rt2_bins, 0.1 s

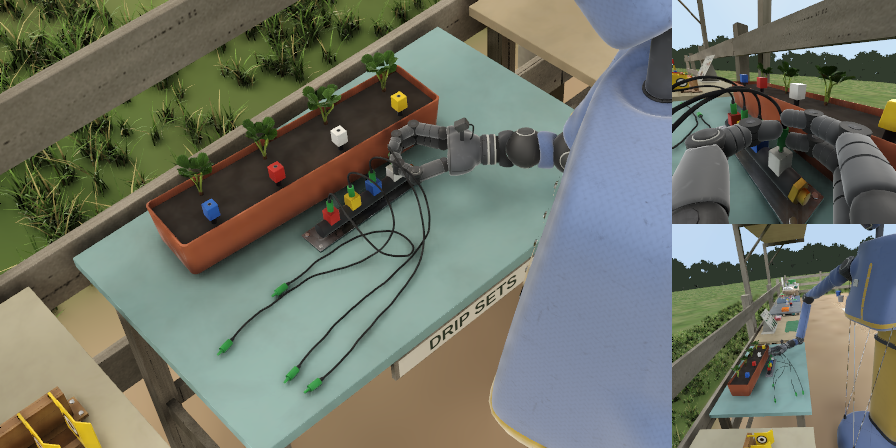R 712 -440 90, 85 53 0, 53 -85 1, 0, tips 0 -13 158, 15 5 161, -15 12 161. Base. Camera -219 844 1622, 44 -52 -73, -82 -56 -10

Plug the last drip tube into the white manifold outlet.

0 127 128 127 128 128 128 255 128 128 128 128 128 128 128 128 128 128 128 128
